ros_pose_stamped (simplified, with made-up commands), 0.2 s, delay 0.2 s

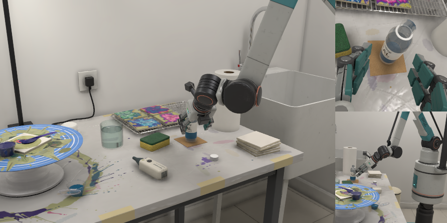R 635 194 83, 66 -29 -69, -31 -94 10, 72. Camera -336 911 534, 80 -50 -32, -53 -85 0
pose: {position: {x: 0.6351, y: 0.1939, z: 0.0832}, orientation: {x: 0.911, y: -0.127, z: 0.378, w: 0.107}}
gripper: {position: 0.0716}

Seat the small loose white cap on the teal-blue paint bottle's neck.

pose: {position: {x: 0.5874, y: 0.1973, z: 0.0860}, orientation: {x: 0.953, y: 0.192, z: 0.233, w: 0.023}}
gripper: {position: 0.0496}
